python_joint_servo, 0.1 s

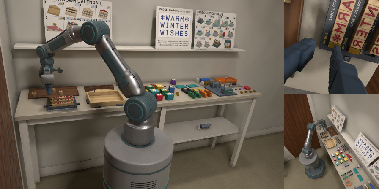R joints -52 36 83 0 60 -49, 418 487 70, 0 0 -100, -98 -18 0, 29. Torso joints 39. Base. Camera -867 211 609, 90 -21 -38, -19 -98 9
arm.servo_j([-0.899, 0.634, 1.447, -0.006, 1.056, -0.847])
arm.gripper.move(0.029)
torso.move(0.039)
base.move(0.000, 0.000, 0.000)

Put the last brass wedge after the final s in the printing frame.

arm.servo_j([-0.821, 0.535, 1.608, -0.002, 0.994, -0.771])
arm.gripper.move(0.031)
